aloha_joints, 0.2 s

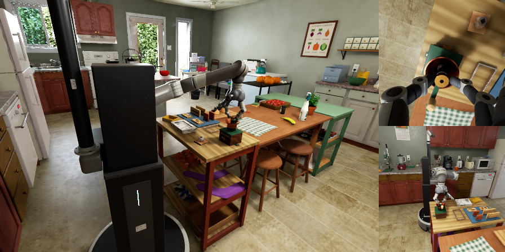R joints 51 87 -109 74 38 141 155, 95 -649 981, 0 0 -100, 91 42 0, 32, tips 0 -29 176, 30 124 157, 0 27 178, -30 123 158. Torso joints 710. Base. Camera -796 77 1362, 83 -40 -38, -42 -91 3
[0.886, 1.519, -1.907, 1.295, 0.660, 2.462, 2.714, 0.21, 0.000, -0.029, 0.176, 0.030, 0.124, 0.157, 0.000, 0.027, 0.178, -0.030, 0.123, 0.158, 0.710, 0.000, 0.000, 0.000]

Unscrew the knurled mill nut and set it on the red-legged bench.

[0.882, 1.516, -1.903, 1.298, 0.659, 2.455, 2.700, 0.08, 0.000, -0.024, 0.176, 0.030, 0.124, 0.158, 0.000, 0.022, 0.178, -0.030, 0.125, 0.157, 0.710, 0.000, 0.000, 0.000]
